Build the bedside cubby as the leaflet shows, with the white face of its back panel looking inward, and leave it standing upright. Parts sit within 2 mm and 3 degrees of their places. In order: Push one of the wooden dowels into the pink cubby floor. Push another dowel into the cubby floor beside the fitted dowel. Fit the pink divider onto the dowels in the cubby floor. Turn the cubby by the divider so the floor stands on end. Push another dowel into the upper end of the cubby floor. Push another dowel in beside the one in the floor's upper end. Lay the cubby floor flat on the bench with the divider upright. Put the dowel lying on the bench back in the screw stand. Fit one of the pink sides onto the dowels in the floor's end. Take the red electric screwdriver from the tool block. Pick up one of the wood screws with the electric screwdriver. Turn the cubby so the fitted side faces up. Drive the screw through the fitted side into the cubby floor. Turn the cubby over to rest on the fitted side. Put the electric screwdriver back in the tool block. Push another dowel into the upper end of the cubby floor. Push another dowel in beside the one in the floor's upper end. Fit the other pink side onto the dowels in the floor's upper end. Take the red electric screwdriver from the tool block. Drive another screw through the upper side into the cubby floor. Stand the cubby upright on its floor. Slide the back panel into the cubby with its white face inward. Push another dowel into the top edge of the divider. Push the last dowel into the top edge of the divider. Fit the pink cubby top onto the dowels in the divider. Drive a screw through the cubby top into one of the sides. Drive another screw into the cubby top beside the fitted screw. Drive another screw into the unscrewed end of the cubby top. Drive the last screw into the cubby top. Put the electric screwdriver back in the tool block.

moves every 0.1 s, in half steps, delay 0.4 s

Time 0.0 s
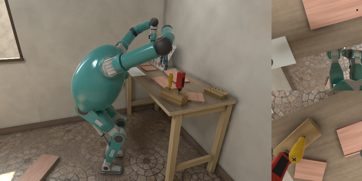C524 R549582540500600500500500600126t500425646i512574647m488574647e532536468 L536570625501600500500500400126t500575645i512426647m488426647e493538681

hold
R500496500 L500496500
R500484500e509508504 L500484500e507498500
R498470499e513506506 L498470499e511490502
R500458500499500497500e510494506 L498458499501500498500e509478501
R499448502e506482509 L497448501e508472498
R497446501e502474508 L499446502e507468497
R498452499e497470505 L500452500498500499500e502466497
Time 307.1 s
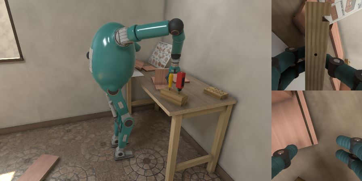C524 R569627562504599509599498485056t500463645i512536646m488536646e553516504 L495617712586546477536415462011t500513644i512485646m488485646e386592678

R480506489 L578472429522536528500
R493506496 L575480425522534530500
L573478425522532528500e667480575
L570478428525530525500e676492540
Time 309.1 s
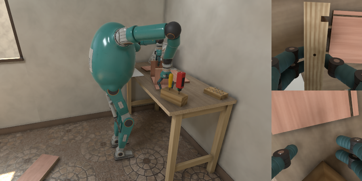C524 R556631554503599510599498489056t500463645i512536646m488536646e549519496 L554608647500600501506501400011t500513644i512485646m488485646e506562703

L502506488504502501500e513486492
L505514478508502502500e525478483
Lt500461470i500538477m500538477e517484487
L502502494
L500498500
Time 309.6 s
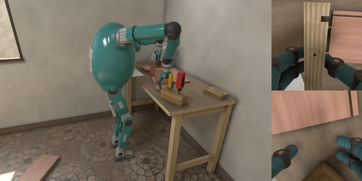C524 R556631554503599510599498489056t500463645i512536646m488536646e549519496 L554609646500600502505502400011t500513644i512485646m488485646e507561702

hold
hold
hold
L498500499
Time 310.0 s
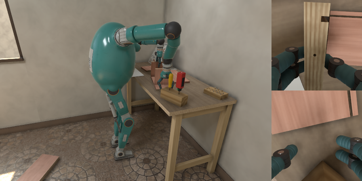C524 R556631554503599510599498489056t500463645i512536646m488536646e549519496 L554610644499600504505504400011t500513644i512485646m488485646e509559700

L498502499502500501500
hold
hold
hold
hold
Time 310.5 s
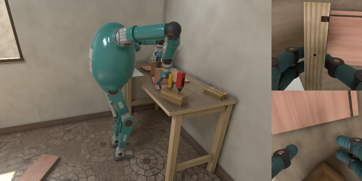C524 R556631554503599510599498489056t500463645i512536646m488536646e549519496 L554610644499600505505505400011t500513644i512485646m488485646e509559700

hold
L500502500t500478488i500521491m500521491
L500504500t500501500i500501500m500501500
Lt500501500i500499500m500499500
L500502500t500502500i500497500m500497500
Lt500502500i500497500m500497500
L500498500t500508500i500492500m500492500
Lt500518501i500485500m500484500
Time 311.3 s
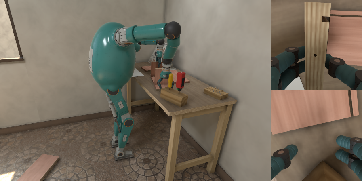C524 R556631554503599510599498489056t500463645i512536646m488536646e549519496 L554610644499600505505505400014t500515644i512485646m488485647e509559700

Lt500515501m500486500
Li500491500
hold
L500494500t500504500i500496500m500497500
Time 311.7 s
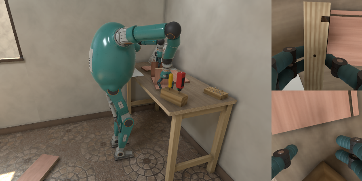C524 R556631554503599510599498489056t500463645i512536646m488536646e549519496 L554610644499600505505505400025t500521645i512479647m488479647e509559700

L501468498t500504500i500496500m500497500e508464507
L501438498500498500500e514438509
L501422503497494501500e513426513
L499426510495486503500e503438518
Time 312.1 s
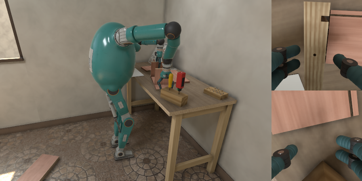C524 R556631554503599510599498489056t500463645i512536646m488536646e549519496 L554610644499600505505505400050t500534645i512467647m488467647e509559700

L500448527489470507500
L498472544484458510500
L497492549481452513500
L497502549483450513500
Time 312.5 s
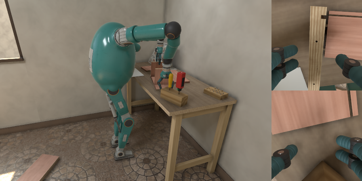C524 R556631554503599510599498489056t500463645i512536646m488536646e549519496 L554597644498600503508503400055t500537645i512464647m488465647e511545703

L498514544485448514500
L498526537487448515500
L497542528487450515500
L496554518489450515500
